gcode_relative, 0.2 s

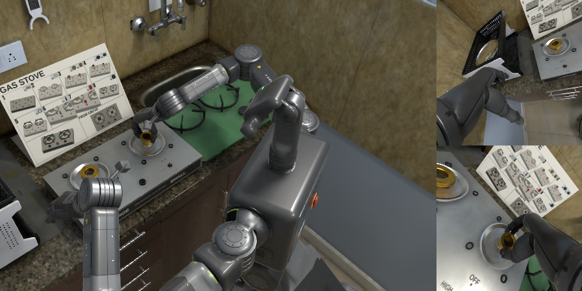R 520 -152 937, 0 0 -100, 100 -8 0, 38, tips 15 18 124, 23 70 125, 6 72 125, -10 42 56, -22 42 51. L 395 309 1111, 0 0 -100, -100 0 0, 96, tips 15 12 123, 21 -106 124, 4 -106 125, -13 -107 122, -28 -104 102. Base. Camera -129 724 2039, 27 -63 -72, -89 -45 6

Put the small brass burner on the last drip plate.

T1 G91 G1 X0.3 Y-0.7 Z-3.7 A0.0 B0.0 C0.0 S23.7
